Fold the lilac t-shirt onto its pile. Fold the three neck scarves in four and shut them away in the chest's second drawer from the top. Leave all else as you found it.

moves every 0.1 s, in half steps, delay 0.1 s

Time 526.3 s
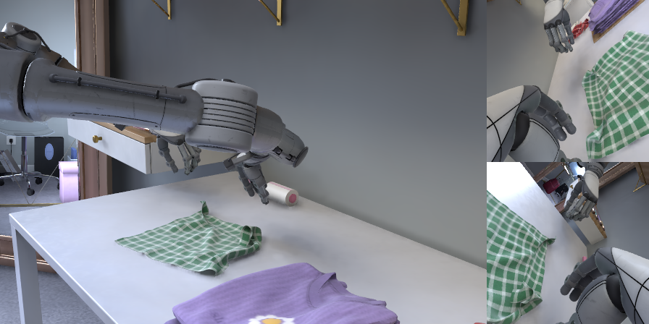C515 R502605592527593527460485591038t514524635i525577635m506578635r489578632e480536471 L451609657523597512416513552033t515474634i525425635m506425635r488424631e334524655

R445438539543516518500e487566527
R460444527539526521500e486572523
R474458510532536525500
R488480492520544528500e485572514
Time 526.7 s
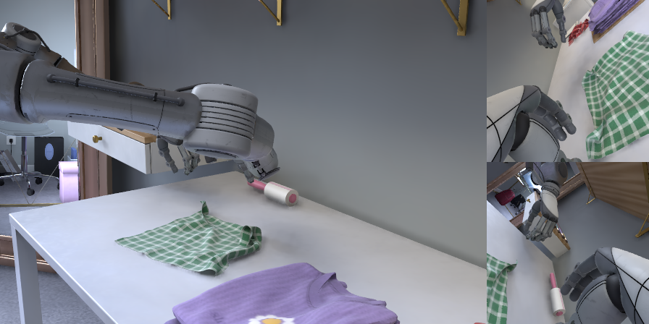C515 R496593601521585549478455587038t514524635i525577635m506578635r489578632e479538466 L450609657523597512416513552033t515474634i525425635m506425635r488424631e334524655

R497512470508548528500e486568512
R500546449493548529500e487558513
R493570432480546529500e491544516
R476588419467538529500e493532515 L493504470
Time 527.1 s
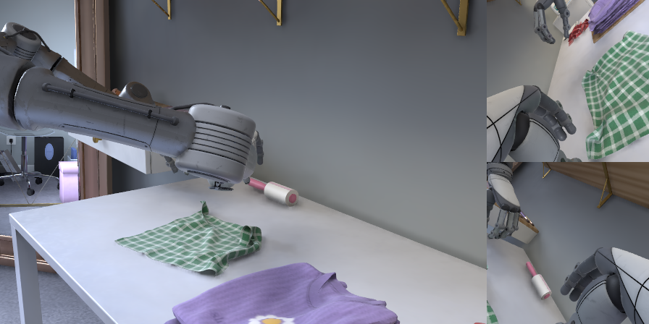C515 R496595595520587546520450585038t514524635i525577635m506578635r489578632e478546459 L450609656523597512416513553033t515474634i525425635m506425635r488424631e334524655

R460592409460530527500e495522515
R449588410458522524500e497516522
R445574417460514521500e500510527
R451558431465508516500e501506528
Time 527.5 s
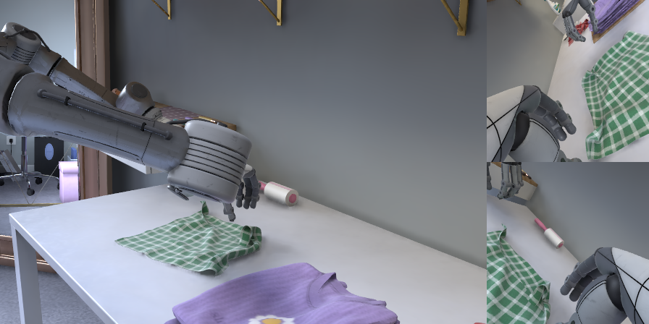C515 R489613576509598518548480586037t514524635i525577635m506578635r489578632e476550453 L450609656523597512416513553033t515474634i525425635m506425635r488424631e334524655

R464540450475504511500e503504537
R480522472485502506500e503504537
hold
hold
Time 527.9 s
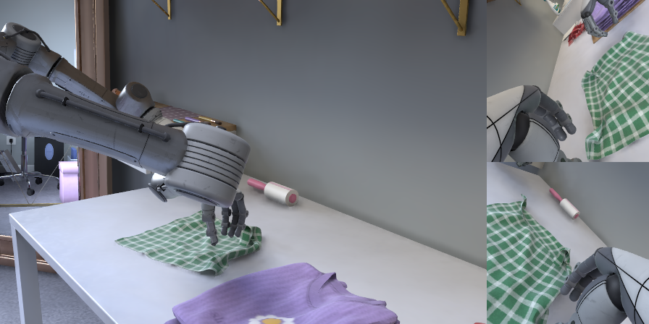C515 R482621565500600501552499585037t514524635i525577635m506578635r489578632e476550451 L450609656523597512416513553033t515474634i525425635m506425635r488424631e334524655

hold
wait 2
R495506496
R493508496
hold
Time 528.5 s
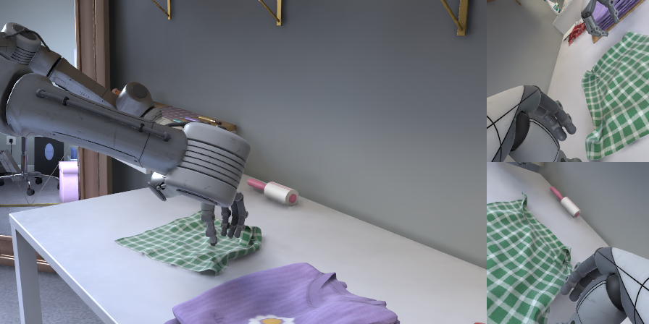C515 R482621565500600500552500585037t514524635i525577635m506578635r489578632e476550451 L450609656523597512416513553033t515474634i525425635m506425635r488424631e334524655

hold
hold
L490504467497498503500t499503500i500497500m500497500r500497500
R497504497 L483504461495488503500t499507500i500493500m500493500r500493500
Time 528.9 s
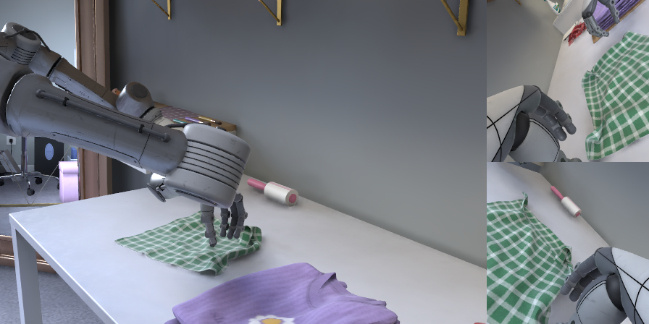C515 R481622564500600500552500585037t514524635i525577635m506578635r489578632e476551451 L450609656523597512416513552033t515474634i525425635m506425635r488424631e334524655

L479504455493480502500t499507500i500493500m500493500r500493500
L475506454492474504500t499505500
L475504454492470506500
L476504457492468504500
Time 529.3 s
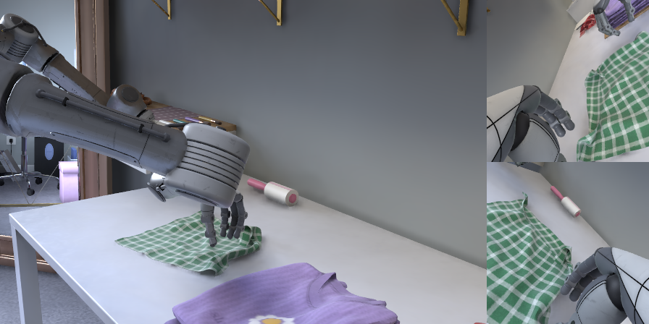C515 R481622564500600500552500585037t514524635i525577635m506578635r489578632e476551451 L446610650519598511407514535047t513481634i525418635m506417635r488417631e332519655

L476504457492468504500
L474506458492468504500
L474506458494468504500
L474506458494470506500
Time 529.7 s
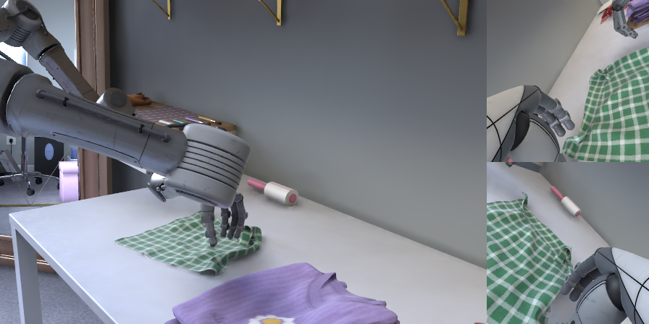C515 R482622564500600500552500585037t514524635i525577635m506578635r489578632e476551451 L441611640514599508401514509048t513481634i525418635m506417635r488417631e336508653

L476506458492470506500
L476508458492468504500e557518487
L474516452494468504500e554534490
L474524445496468505500e557548491
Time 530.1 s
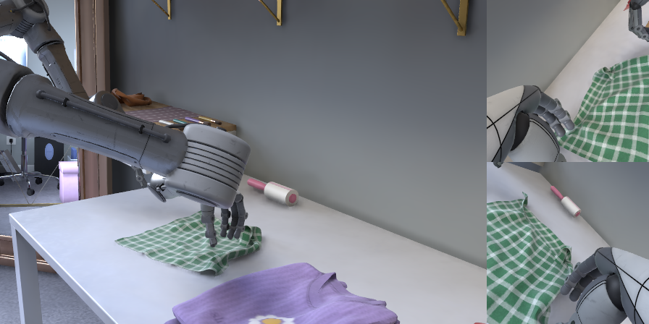C515 R482622564500600500552500585037t514524635i525577635m506578635r489578632e476551452 L436611631510599505402511484048t513481634i525418635m506417635r488417631e341502651

L475528441496468505500e557558493
L475530439496468505500e555568493
L475530439498468506500e556566491
L475530439498468508500e568558480
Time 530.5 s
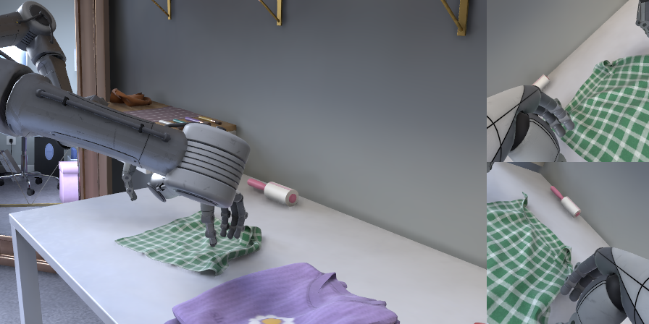C515 R482622564500600500552500585037t514524635i525577635m506578635r489578632e476551452 L432616619506600503409506460048t513481634i525418635m506417635r488417631e345511651

L476528438496468505500e571546477
L477526440496470505500e570540472
L481524450498476506500e563534474
L486520464499482504500e551526479
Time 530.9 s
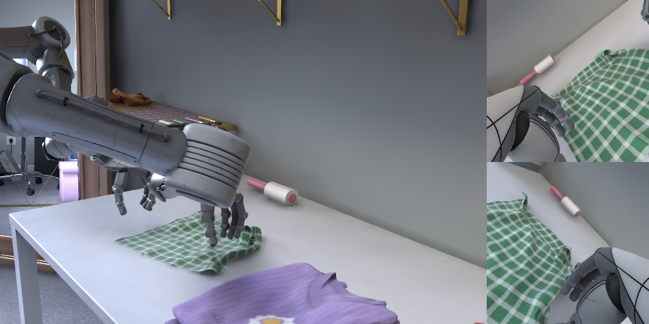C515 R482622564500600500552500585037t514524635i525577635m506578635r489578632e476551452 L427621606501600500420501439048t513481634i525418635m506417635r488417631e355520648

L492512480e532514485
L494506492e520506492
Le513502494
hold
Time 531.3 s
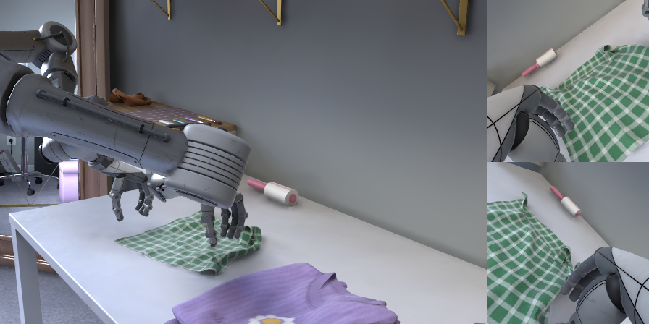C515 R482622564500600500552500585037t514524635i525577635m506578635r489578632e476551452 L426622603501600500424500435048t513481634i525418635m506417635r488417631e360523646

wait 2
L494506498
L492508499
L491508501
hold
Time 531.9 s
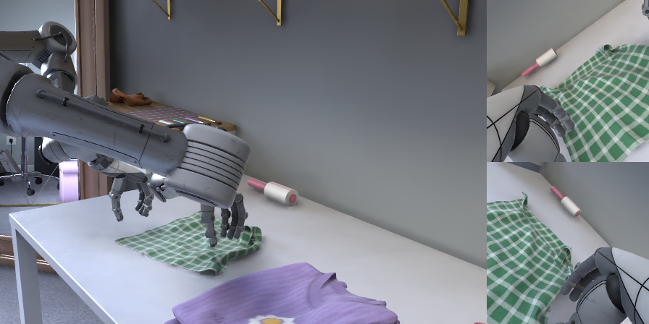C515 R482622564500600500552500585037t514524635i525577635m506578635r489578632e476551452 L426623603501600500424500435048t513481634i525418635m506417635r488417631e360523646

hold
R494504498500498500500t500501500m500499500 L495506496
R492508499t500497499i500503500m500503500r500503500 L497510497502498501500
R489514501500496500500t499495499i500506500m500505500r500506500 L498516499
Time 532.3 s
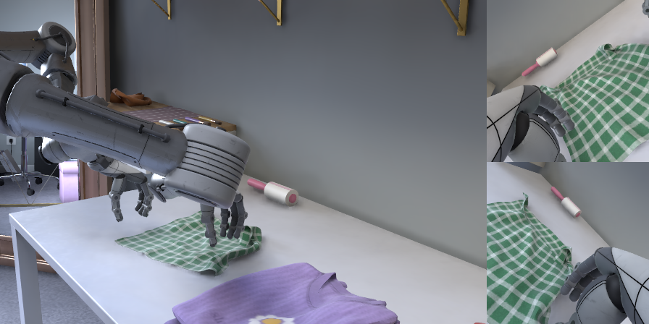C515 R481622564500600500552500586037t514524635i525577635m506578635r489578632e476551451 L426623604501600500424500435048t513481634i525418635m506417635r488417631e360523646

R485522506500494500500r500505500 L499522502502498501500
R483528507500494500500 L499526502503496499500
R482530509500494500500 L502526501
R482528509501492498500 L502528501503498499500
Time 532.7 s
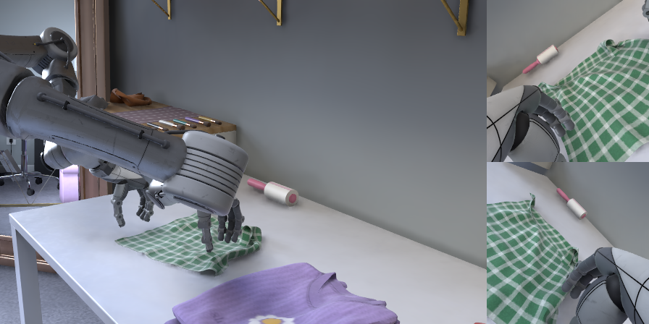C515 R479626566500600501548499588047t513519634i525583636m506583635r489584632e475554453 L427627605501600501426501433048t513481634i525418635m506417635r488417631e361527646

R481528506501492498500 L501528503503496499500
R481530506500494500500 L499526502
R484530505500494500500 L498528499502498501500e518518489
R486530504501494498500 L496528499e521520486
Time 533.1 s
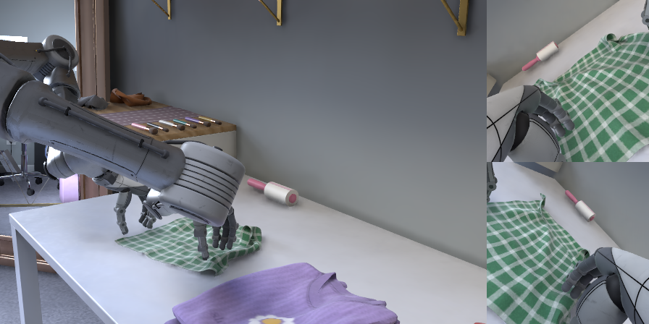C515 R476632569501600502544498590047t513519634i525583636m506583635r489584632e474558455 L428632606502600501427502431048t513481634i525418635m506417635r488417631e361532645

R489532501 L496528499e516522488
R492532498 L494526498e514524488
R495526496 L495522496e514518490
R495520496 L495518496500500500500
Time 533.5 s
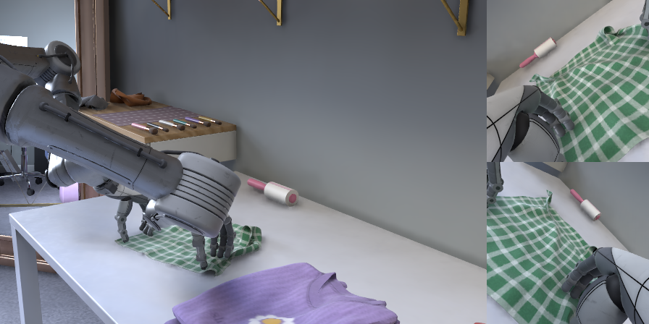C515 R476637569501600502542497591047t513519634i525583636m506583635r489584632e472563455 L428638606502600502428503431048t513481634i525418635m506417635r488417631e363535644

L495512496
R494508498
hold
Rt500500501
Rt500502501i500498500m500498500r500498500 Lt500497500i500502500m500502500r500502500
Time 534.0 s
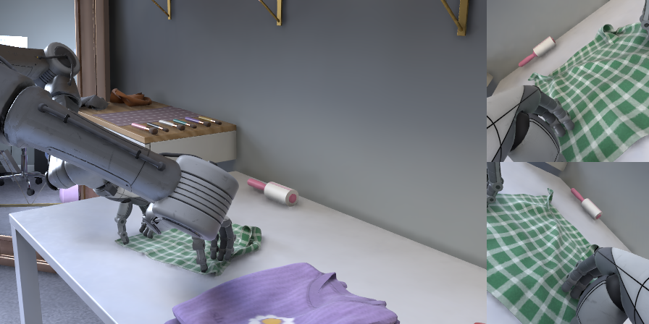C515 R476639569501600502542497591048t513519634i525583636m506583635r489584632e472564456 L428638606502600501428502431048t513481634i525418635m506417635r488417631e363536644

Rt501505500i500495500m500495500r500495500 L496508499t501494500i500505500m500505500r500505500
Ri500495500m500495500r500495500 Lm500505500
Rt501505500i500495500m500495500r500494500 Li500505500m500505500r500505500
R496508499t501504500i500495500m500495500r500494500 Lt501495500i500505500m500505500r500505500
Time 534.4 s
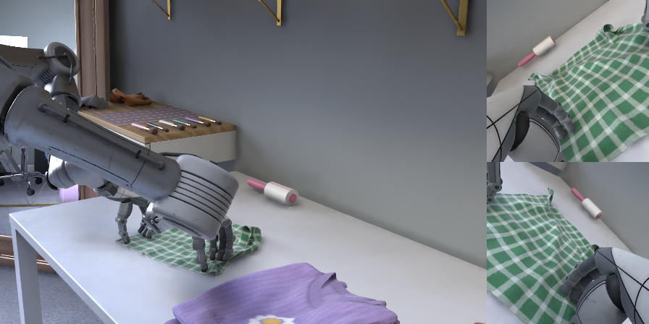C515 R476639569501600502542498591041t514521634i525578636m506578635r489579632e472564456 L428638605502600501428502431040t514478634i525422635m506422635r488421631e363536644

Rt501504500i500495500m500495500r500494500 Lm500505500r500505500
Rt501505500i500495500m500495500r500494500 Lt501495500i500505500m500505500r500505500
Ri500495500m500495500r500494500 Lt501495500i500504500m500505500r500505500
Rt501505500i500494500m500495500r500494500 Lt501495500i500505500m500505500r500505500
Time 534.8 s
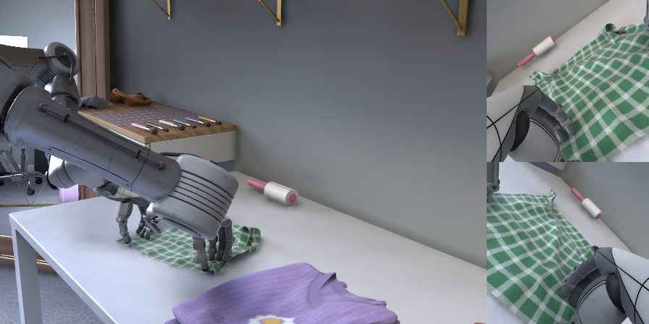C515 R476638569501600502542498591031t514524634i525572636m506571635r489571632e472564456 L428638606502600501428502431031t514475634i525428635m506428635r489428631e363536644

Rt501505500i500494500m500495500r500494500 Lt501495500i500505500m500505500r500505500
Rt501505500i500494500m500495500r500494500 Lt501494500i500505500m500505500r500505500
Rt501506500i500494500m500495500r500494500 Lt501494500i500505500m500505500r500505500
Rt501506500i500494500m500495500r500494499 Lt501494500i500505500m500505500r500505500
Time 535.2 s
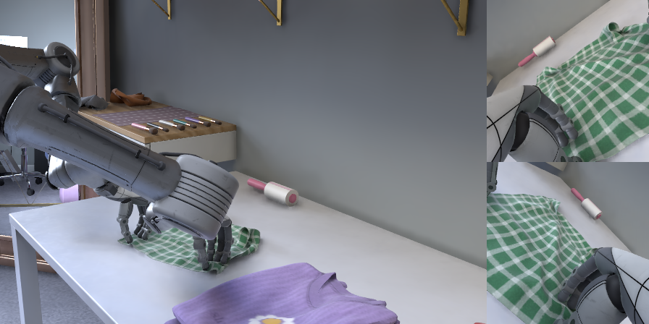C515 R476638569501600502542498591020t515528634i525565636m506565635r489564632e472564456 L428638606502600501428502431020t515471635i525434635m506435635r489434631e363536644

Rt501506500i500494500m500495500r500494499 Lt501494500i500505500m500505500r500505500
Rt501506500i500493500m500495500r500494500 Lt501494500i500505500m500505500r500505500
Rt501506500i500493500m500495500 L496510499t501493500i500505500m500505500r500505500
Rt501507500i500492499m500494500r500495500 Lt501493500i500505500m500505500r500505500
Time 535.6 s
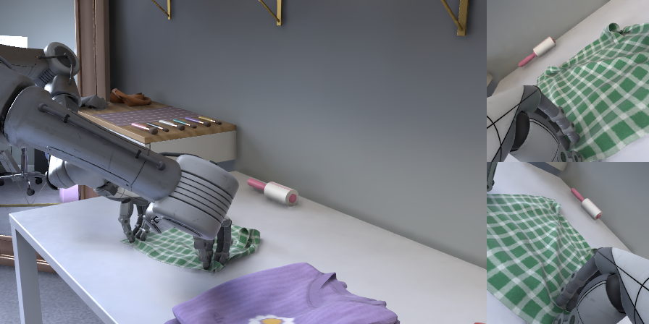C515 R476638569501600502542497591008t516534635i525558636m506559636r489556632e472564456 L428638606502600501428502431008t516465635i525441636m506441636r489441631e363536644

Rt501507499m500494499r500496500 Lt501493500i500506500m500506500r500505500
Rt501507500m500495500 Lt501493499i500506499m500506499r500505500
Rt501507500 Lt501496499i499503499m500502499r500504500
Rt502517495i498493498m500494497 Lt502479493i497510496m500506497
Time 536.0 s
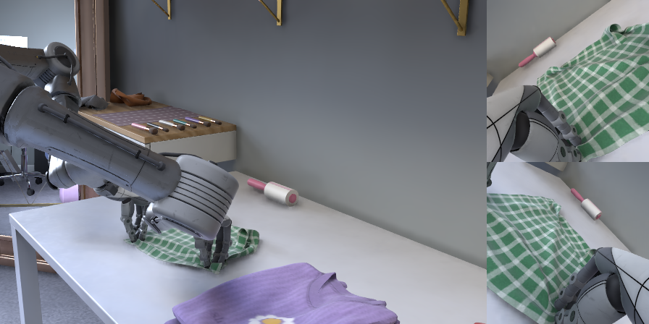C515 R476638569501600502542497591000t516538635i525552635m506554637r489552632e472564456 L429638606502600502428503431000t516462636i526445636m506445636r489447632e363536644

Rt504533485i495484493m499488493 Lt505464484i495518492m499510494
Rt506543476i493478488m499484491 Lt506455476i493524488m499514492
Rt505539478 Lt506457476
Rt505535479 Lt506459477i494526487
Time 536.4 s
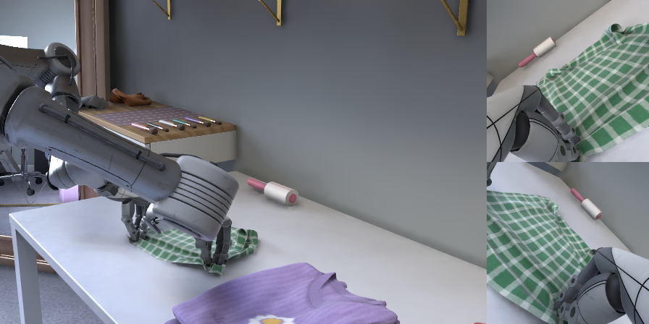C515 R476639570501600503542497591000t518547633i525551635m505552636r489551632e472564456 L429638606502600502428503431000t517456634i525443636m505447635r489449631e363536644

R497508497t504535479 L496508499t505461478
Rt505535479 Lt505461478m501509495
Rt505535480 Lt505461478
R498508499t505535479 L496508501t505461478
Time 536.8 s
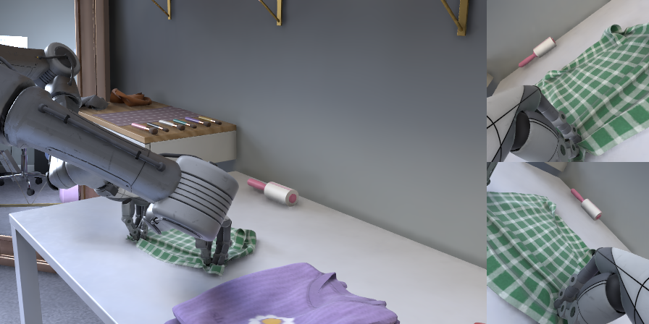C515 R476639570501600503542497591000t518547633i526552635m505552636r489551632e472564456 L429638606502600502428503431000t518455634i527443637m504450633r489449631e363536644

Rt505535479 L496508501t505462478
Rt505535479 Lt505462478
Rt505535479 L496508501t505462478
Rt505535479 Lt505463478
R498508499t505535479 L496508501t505463478
Rt505535479 Lt505463478
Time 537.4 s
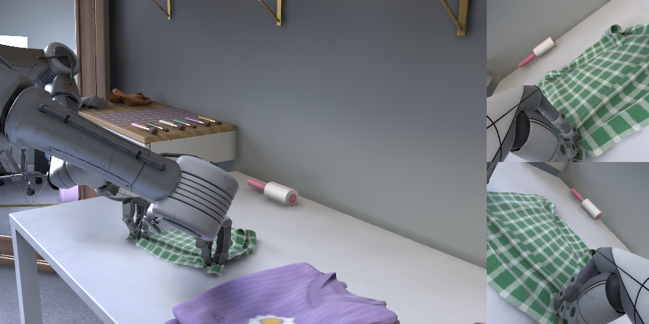C515 R476639570501600503542497591000t518547633i526552635m505552635r489551632e472564456 L429638606502600501428503431000t518454634i527442637m504452632r489449631e363536644

Rt505535479 L497508501t505463478
Rt505535479 Lt505463478
R496508499t505535479 Lt505463478
Rt505535479 L496508501t505463478
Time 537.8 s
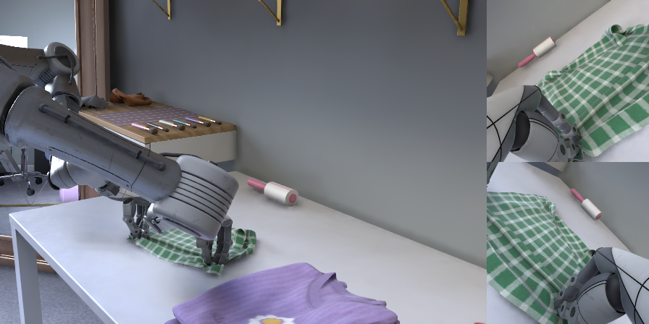C515 R476639570501600503542497591000t518547633i526552635m505552635r489551632e472564457 L429638606502600501428503431000t518454633i527442637m504452632r489449631e363536644

Rt505535479 Lt505463478
Rt505535479 Lt505463478
Rt505535479 Lt505463478
Rt505535479 Lt505463478
Rt505535479 Lt505463478
Rt505535479 Lt505463478
Rt505535479 Lt505463478
R497504497t505535479 L496506501t505463478
R499498497499502502500t505535479 L497500501t505463478
R499492497t504535479 L497492501t505463478
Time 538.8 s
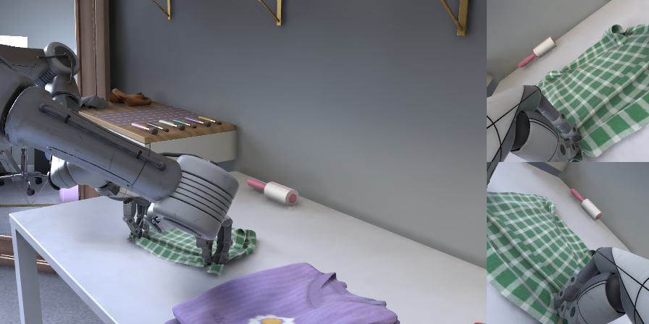C515 R476638571501600503542497591000t518548633i526553635m505552635r489551632e472564457 L429638607502600501428502431000t518454633i527442637m504452632r489449631e363536644

R497484497498504499500t504535479 L497486503502502501500t505463479
R497480497498504499500t504534480i492476487e508484540 L497482501t505464479m501504498
R497480497500504500500t504534480e508484540 L497480501500502500500t505464479
R497482497500504500500t504533480 L497480501500504500500t505464479
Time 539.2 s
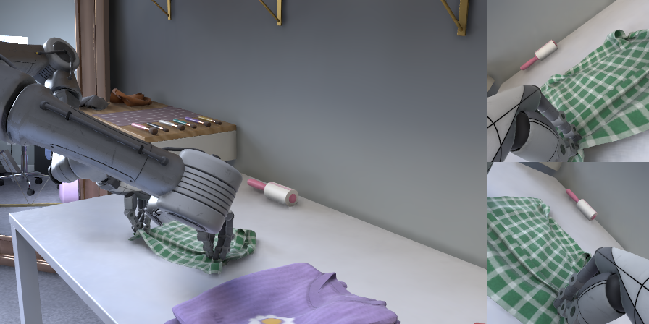C515 R477633571501600503546497589000t519550632i526554636m505547634r489551632e473561456 L430634608502600502427503432000t518453633i527442637m505456631r489449631e361532645

R497484497498504499500t504533481 L497482501t505464479e512482495
R498486499498504499500t504533481 L497486501t505464479
R498490499t504533481 L498490499t505464479
R497496497t504532481 L496496499502502501500t505464479
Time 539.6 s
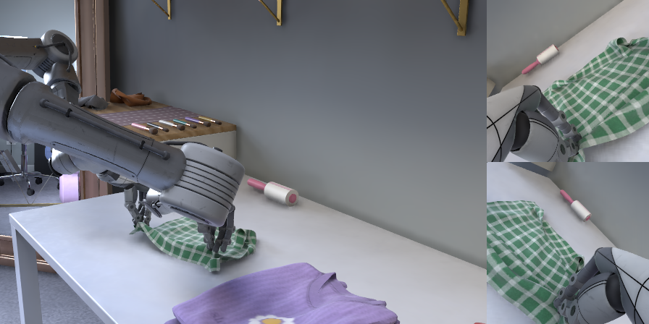C515 R477630571501600503548497588000t519550632i526554636m505547633r489551632e474559456 L430630608502600501426503433000t518453633i527442637m505456630r488450631e361528645

Rt504532481 Lt505464479
R494504498t504532481 L494504498t505464479
Rt504532481 Lt505464479
Rt504532481 Lt505464479
Rt504532481 Lt505464479
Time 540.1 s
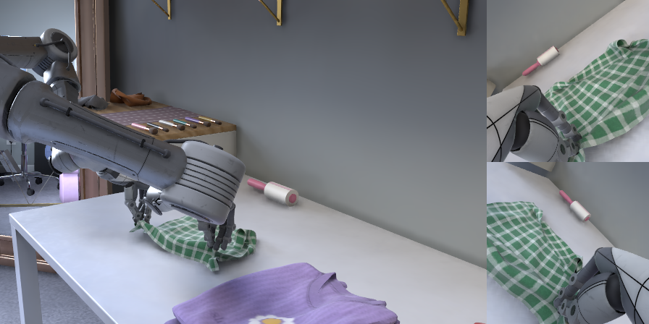C515 R478629571501600503548497588000t519550632i526554636m505546633r489551632e474558456 L430629609503600502425503433000t518453633i527442637m505456630r488449631e361528646

Rt504532481 Lt505464479
Rt504532481 Lt505464479
Rt504532481 Lt505464479
Rt504532481 Lt505464479
Rt504532481 Lt505464479
Rt504532481 Lt505464479
Rt504532481 Lt505464479
Rt504532481 Lt505464479
Rt504532481 Lt505464479
Rt504532481 Lt505464479
Rt504532481 Lt505464479
Rt504532481 Lt505464479
Rt504532481 Lt505464479
Rt504532481 Lt505464479
Rt504532481 Lt505464479
Rt504532481 Lt505464479
Rt504532481 Lt505464479
Rt504532481 Lt505464479
Rt504532481 Lt505464479
Rt504532481 Lt505464479
Rt504532481 Lt505464479
Rt504532481 Lt505464479
Rt504532481 Lt505464479
Rt504532481 Lt505464479
Rt504532481 Lt505464479
Rt504532481 Lt505464479
Rt504532481 Lt505464479
Rt504532481 Lt505464479
Rt504532481 Lt505464479
Rt504532481 Lt505464479
Rt504532481 Lt505464479
R495502496t504532481 L497502497t505464479
R495496496500502500500t504532481 L498496499t505464479
R495488496501504498500t504532481 L499488502503502499500t505464479
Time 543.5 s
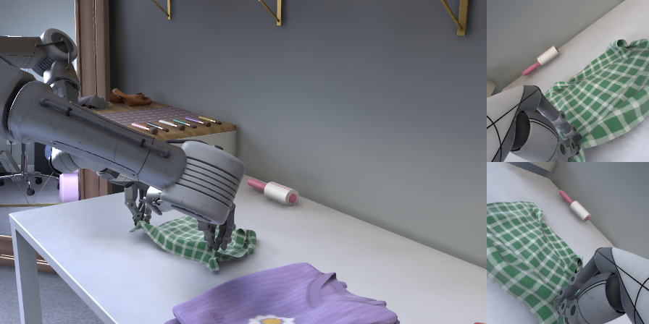C515 R478629571501600503548497588000t519550632i526554636m505546633r489551632e474558456 L431629609502600502425503433000t518452633i527442637m505456630r488450631e361527646

R495480496501506498500t504532481 L499480504t505464479
R497476497503506499500t504532481 L501476504503502499500t505464479
R497474497503506497500t504532481 L502474507503504497500t505464479e509482497
R497474497501506496500t504532481 L502474507503504497500t505464479
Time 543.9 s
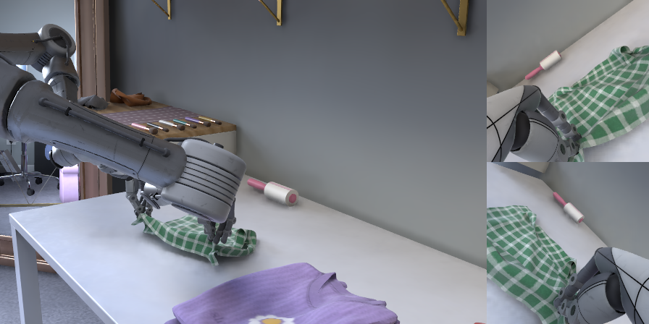C515 R478624570502600505552495585000t519550632i526554636m505546633r489551632e474557455 L432624610504600503425505434000t518452633i527442637m505456630r488449631e359524646

R497472497501508498500t504532481 L502474507503502497500t505464479
R496472499503508499500t504532481 L502474507503502497500t505464479
R496474499503506497500t504532481 L502474507504502499500t505464479
R497476497503506497500t504532481e507490532 L501476504504502499500t505464479
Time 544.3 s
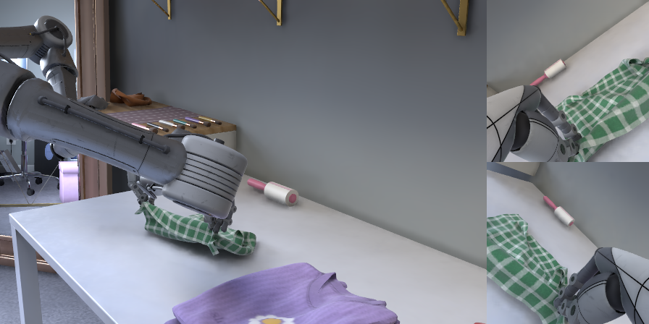C515 R478617570504600507557492582000t519550632i526554636m505546633r489551632e475555455 L433617612507600505424508436000t518452633i527442637m505456630r488449631e357519647

R497480497t504532481e506490533 L501480503503502499500t505464479
R496486499501504498500t504532481e504498533 L499488502503502499500t505464479
Rt504532481e502502532 Lt505464479
R494504498498500499500t504532481 Lt505464479
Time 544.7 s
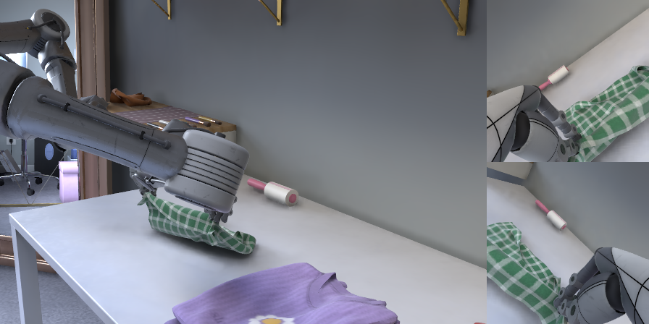C515 R478612570506599509560489579000t519550632i526554636m505546633r489551632e476553455 L435612614508599506423511437000t518452633i527442637m505456630r488449631e356515648

R497504497t504532481 Lt505464479
Rt504532481 Lt505464479
Rt504532481 Lt505464479
Rt504532481 Lt505464479
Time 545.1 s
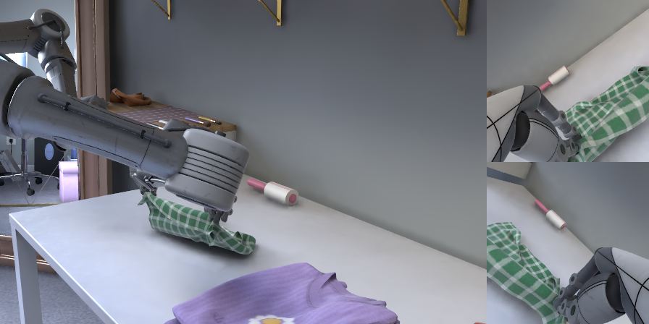C515 R478612570506599509560489579000t519550632i526554636m505546633r489551632e476553455 L435612614509599507423511438000t518452633i527442637m505456630r488449631e356515648

Rt504532481 Lt505464479
Rt504532481 Lt505464479
Rt504532481 Lt505464479
Rt504532481 Lt505464479
Rt504532481 Lt505464479
Rt504532481 Lt505464479
Rt504532481 Lt505464479
Rt504532481 Lt505464479
Rt504532481 Lt505464479
Rt504532481 Lt505464479
Rt504532481 Lt505464479
Rt504532481 Lt505464479
Rt504532481 Lt505464479
Rt504532481 Lt505464479
Rt504532481 Lt505464479
Rt504532481 Lt505464479
Rt504532481 Lt505464479
Rt504532481 Lt505464479
Rt504532481 Lt505464479
Rt504532481 Lt505464479
Rt504532481 Lt505464479
Rt504532481 Lt505464479
Rt504532481 Lt505464479
Rt504532481 Lt505464479
Rt504532481 Lt505464479
Rt504532481 Lt505464479
Rt504532481 Lt505464479
Rt504532481 Lt505464479
Rt504532481 Lt505464479
Rt504532481 Lt505464479
Rt504532481 Lt505464479
Rt504532481 Lt505464479
Rt504532481 Lt505464479
Rt504532481 Lt505464479
Rt504532481 Lt505464479
Rt504532481 Lt505464479
Rt504532481 Lt505464479
Rt504532481 Lt505464479
R494498498t504532481 L496498499t505464479
R496488499500502500500t504532481 L498488499500502500500t505464479e515492492
R496476499500504500500t504532481 L500476500t505464479
R497462497498506499500t504532481 L503464503502502501500t505464479
R497454497498506499500t504532481 L504456506501504503500t505464479
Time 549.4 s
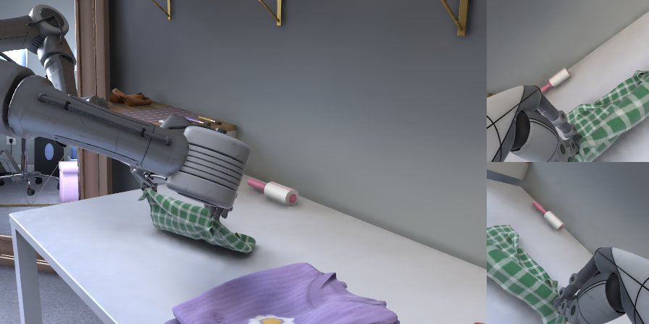C515 R479609570506599509561489578000t519550632i526554636m505546633r489551632e476551455 L435609614509599506422511438000t518452633i527442637m505456630r488449631e355512648

R496454499498506499500t504532481 L505454504499504502500t505464479e509468490
R498452499498508499500t504532481 L505454504500504500500t505464479e509470490
R499452497498508499500t504532481 L504454506502504501500t505464479e509474490
R496452499500506500500t504532481 L504454506502504501500t505464479e509476490
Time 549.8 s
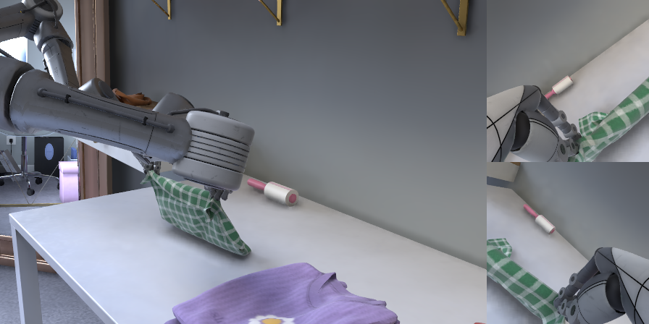C515 R479598570507599508565489575000t519550632i526554636m505546633r489551632e478545456 L437598616509599506420511440000t518452633i527442637m505456630r488449631e351503648

R498450499500508500500t504532481 L505454504t505464479e512476489
R499450497498508499500t504532481 L505454504499504502500t505464479
R497452497498506499500t504532481 L503452503t505464479
R494452498498504499500t504532481 L501452503502504501500t505464479
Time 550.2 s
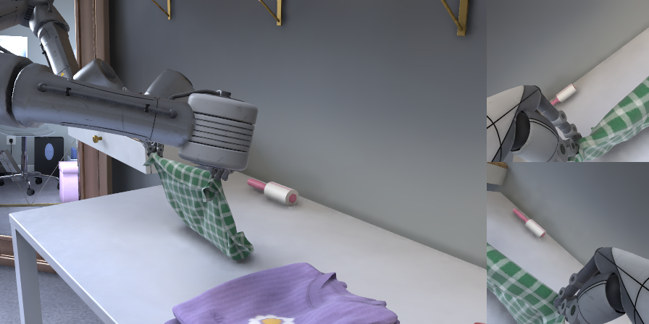C515 R480585570507599508570489571000t519550632i526554636m505546633r489551632e479537457 L439585617509599506419510443000t518452633i527442637m505456630r488449631e346492646

R492452498498504499500t504532481 L500452500502504501500t505464479
R492452498t504532481e505474531 L499452502t505464479e514478488
R493450496499504502500t504532481 L500452500500504500500t505464479e518478485
R493450496t504532481 L498452499t505464479
